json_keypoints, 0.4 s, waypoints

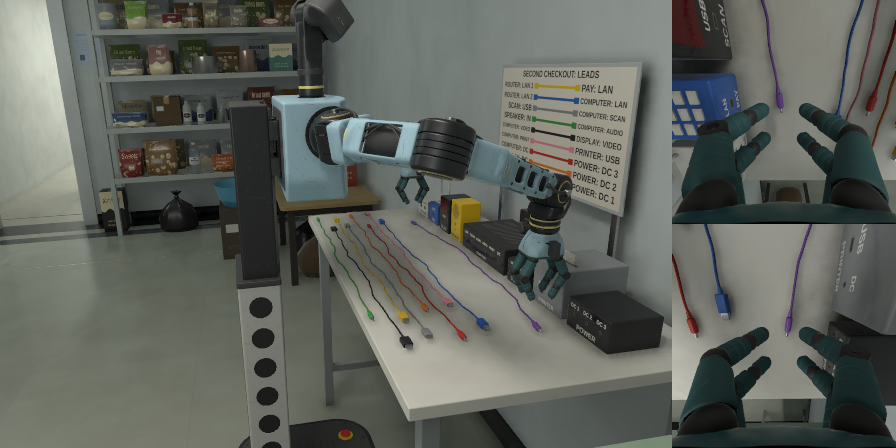R 465 -369 95, 0 4 -100, 100 -1 0, 30, tips 19 -23 131, 19 23 131, -19 23 131, -19 -23 131. L 470 454 96, 0 -4 -100, -100 1 0, 30, tips 19 23 131, 19 -23 131, -19 -23 131, -19 23 131. Base. Camera -137 -1298 560, 17 94 -29, 98 -19 -3
{"right": {"points": [464.9, -374.1, 215.3, 439.8, -368.7, 95.5, 489.9, -369.4, 95.4], "thumb": [18.6, -23.1, 131.2], "index": [18.6, 23.3, 130.7], "middle": [-18.6, 22.9, 130.9], "ring": [-18.6, -22.9, 130.9]}, "left": {"points": [469.9, 458.4, 215.5, 444.6, 454.6, 95.6, 494.8, 453.9, 95.5], "thumb": [18.6, 23.2, 131.1], "index": [18.6, -23.2, 130.9], "middle": [-18.6, -23.2, 130.9], "ring": [-18.6, 23.3, 130.7]}, "base": [0.0, 0.0, 0.000]}

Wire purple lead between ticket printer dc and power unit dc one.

{"right": {"points": [475.1, -349.0, 156.8, 465.6, -342.9, 36.9, 486.8, -346.0, 37.0], "thumb": [18.6, -5.5, 125.2], "index": [18.6, -0.6, 121.8], "middle": [-18.6, -2.2, 122.0], "ring": [-18.6, 1.1, 121.9]}, "left": {"points": [479.0, 435.3, 156.9, 469.4, 428.7, 37.0, 489.3, 431.0, 37.0], "thumb": [18.6, 4.5, 124.9], "index": [18.6, 3.5, 120.9], "middle": [-18.6, 3.5, 120.8], "ring": [-18.6, -2.9, 120.7]}}
